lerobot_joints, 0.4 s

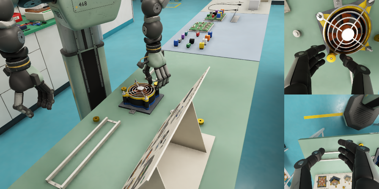R joints 120 79 -123 130 -84 2 25, 366 -386 163, -1 0 -100, -41 91 0, 36, tips 0 -28 145, 23 25 146, 0 26 146, -23 26 147. L joints 108 16 -129 121 -52 -2 -166, 406 79 78, 3 -1 -100, -99 -11 -3, 39, tips 0 31 145, 23 -25 147, 0 -25 146, -23 -25 146. Torso joints 758. Base. Camera 1059 -462 573, -68 49 -54, 62 78 -8
{"right_j1.pos": 120.0, "right_j2.pos": 79.4, "right_j3.pos": -122.9, "right_j4.pos": 130.2, "right_j5.pos": -84.3, "right_j6.pos": 1.9, "right_j7.pos": 25.0, "right_grip.pos": 28, "right_thumb_x.pos": 0.0, "right_thumb_y.pos": -27.6, "right_thumb_z.pos": 144.6, "right_index_x.pos": 23.0, "right_index_y.pos": 25.5, "right_index_z.pos": 146.3, "right_middle_x.pos": 0.0, "right_middle_y.pos": 25.6, "right_middle_z.pos": 146.3, "right_ring_x.pos": -23.0, "right_ring_y.pos": 25.8, "right_ring_z.pos": 146.5, "left_j1.pos": 108.3, "left_j2.pos": 16.2, "left_j3.pos": -129.0, "left_j4.pos": 120.6, "left_j5.pos": -51.8, "left_j6.pos": -2.4, "left_j7.pos": -165.6, "left_grip.pos": 31, "left_thumb_x.pos": 0.0, "left_thumb_y.pos": 31.2, "left_thumb_z.pos": 145.0, "left_index_x.pos": 23.0, "left_index_y.pos": -24.5, "left_index_z.pos": 146.8, "left_middle_x.pos": 0.0, "left_middle_y.pos": -25.5, "left_middle_z.pos": 146.5, "left_ring_x.pos": -23.0, "left_ring_y.pos": -24.9, "left_ring_z.pos": 146.3, "t1.pos": 758.1, "forward.pos": 0.0, "left.pos": 0.0, "turn_left.pos": 0.0}

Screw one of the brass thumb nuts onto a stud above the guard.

{"right_j1.pos": 118.1, "right_j2.pos": 77.0, "right_j3.pos": -122.3, "right_j4.pos": 131.8, "right_j5.pos": -82.6, "right_j6.pos": 1.4, "right_j7.pos": 15.3, "right_grip.pos": 28, "right_thumb_x.pos": 0.0, "right_thumb_y.pos": -28.1, "right_thumb_z.pos": 144.9, "right_index_x.pos": 23.0, "right_index_y.pos": 25.0, "right_index_z.pos": 146.5, "right_middle_x.pos": 0.0, "right_middle_y.pos": 25.9, "right_middle_z.pos": 146.3, "right_ring_x.pos": -23.0, "right_ring_y.pos": 25.7, "right_ring_z.pos": 146.2, "left_j1.pos": 111.7, "left_j2.pos": 19.9, "left_j3.pos": -127.9, "left_j4.pos": 124.1, "left_j5.pos": -53.7, "left_j6.pos": -0.5, "left_j7.pos": -161.5, "left_grip.pos": 28, "left_thumb_x.pos": 0.0, "left_thumb_y.pos": 26.8, "left_thumb_z.pos": 145.1, "left_index_x.pos": 23.0, "left_index_y.pos": -24.2, "left_index_z.pos": 146.1, "left_middle_x.pos": 0.0, "left_middle_y.pos": -25.3, "left_middle_z.pos": 146.5, "left_ring_x.pos": -23.0, "left_ring_y.pos": -25.0, "left_ring_z.pos": 146.0, "t1.pos": 758.0, "forward.pos": 0.0, "left.pos": 0.0, "turn_left.pos": 0.0}
